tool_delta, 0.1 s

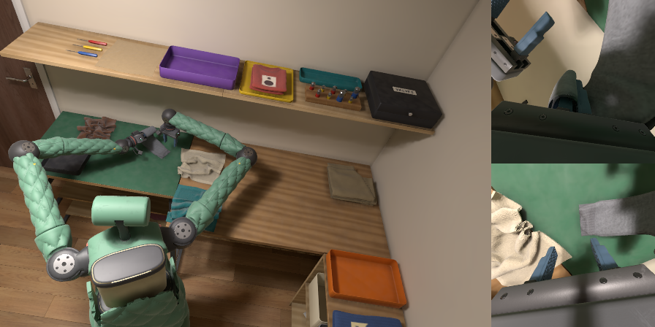R -258 1429 1436, 0 100 0, -90 0 44, 60. L -386 1404 1488, 65 2 76, -61 62 50, 4. Base. Camera 1547, 11 73 68, 99 -15 0

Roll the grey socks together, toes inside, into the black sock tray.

R500500500 L500498502500500518499 B500500500
